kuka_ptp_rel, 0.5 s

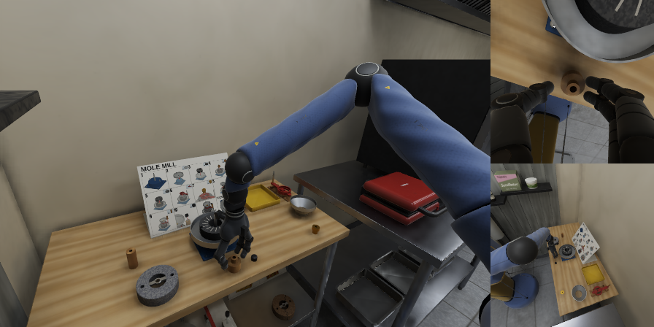R joints 121 16 -126 114 -56 16 -104, 670 -13 57, 1 -2 -100, 31 -95 3, 55, tips 0 -45 177, 15 33 178, -15 33 178. Torso joints 623. Base. Camera 146 287 666, 78 -49 -39, -51 -86 5

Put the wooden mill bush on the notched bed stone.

PTP_REL {A1 -0.04, A2 0.01, A3 -0.04, A4 -0.04, A5 0.01, A6 -0.03, A7 -0.06}
GRIP(36.7)
SET_thumb({thumb_x 0.0, thumb_y 6.1, thumb_z 0.1})
SET_index({index_x 0.0, index_y -4.3, index_z 0.0})
SET_middle({middle_x 0.0, middle_y -4.2, middle_z 0.0})
